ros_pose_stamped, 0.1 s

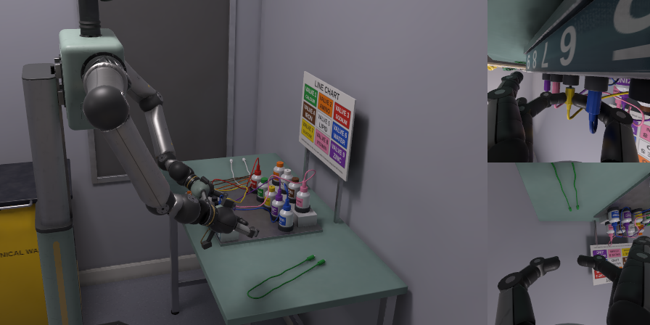R 421 -505 228, 86 20 -47, -23 97 -1, 24, tips 0 -22 129, 23 99 132, 0 20 131, -23 102 129. L 464 -114 84, 54 -76 -36, 82 58 0, 6, tips 0 14 130, 23 -77 145, 0 -10 133, -23 -78 145. Base. Camera -59 -1771 993, 31 87 -39, 95 -32 3
right_pose: {position: {x: 0.4214, y: -0.5054, z: 0.2276}, orientation: {x: -0.103, y: 0.852, z: 0.057, w: 0.511}}
right_gripper: {position: 0.0239}
right_thumb: {thumb_x: 0.0000, thumb_y: -0.0216, thumb_z: 0.1287}
right_index: {index_x: 0.0230, index_y: 0.0992, index_z: 0.1322}
right_middle: {middle_x: 0.0000, middle_y: 0.0200, middle_z: 0.1309}
right_ring: {ring_x: -0.0230, ring_y: 0.1024, ring_z: 0.1293}
left_pose: {position: {x: 0.4643, y: -0.1142, z: 0.0842}, orientation: {x: 0.380, y: 0.733, z: -0.260, w: 0.501}}
left_gripper: {position: 0.0059}
left_thumb: {thumb_x: 0.0000, thumb_y: 0.0137, thumb_z: 0.1301}
left_index: {index_x: 0.0230, index_y: -0.0771, index_z: 0.1453}
left_middle: {middle_x: 0.0000, middle_y: -0.0100, middle_z: 0.1325}
left_ring: {ring_x: -0.0230, ring_y: -0.0777, ring_z: 0.1452}
base: {forward: 0.0000, left: 0.0000, turn_left: 0.000}

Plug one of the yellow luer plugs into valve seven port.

right_pose: {position: {x: 0.4219, y: -0.5053, z: 0.2276}, orientation: {x: -0.103, y: 0.852, z: 0.057, w: 0.511}}
right_gripper: {position: 0.0238}
right_thumb: {thumb_x: 0.0000, thumb_y: -0.0214, thumb_z: 0.1287}
right_index: {index_x: 0.0230, index_y: 0.1033, index_z: 0.1282}
right_middle: {middle_x: 0.0000, middle_y: 0.0201, middle_z: 0.1308}
right_ring: {ring_x: -0.0230, ring_y: 0.1015, ring_z: 0.1296}
left_pose: {position: {x: 0.4609, y: -0.1104, z: 0.0758}, orientation: {x: 0.381, y: 0.736, z: -0.258, w: 0.497}}
left_gripper: {position: 0.0000}
left_thumb: {thumb_x: 0.0000, thumb_y: -0.0037, thumb_z: 0.1178}
left_index: {index_x: 0.0230, index_y: -0.0773, index_z: 0.1452}
left_middle: {middle_x: 0.0000, middle_y: 0.0183, middle_z: 0.1095}
left_ring: {ring_x: -0.0230, ring_y: -0.0773, ring_z: 0.1447}
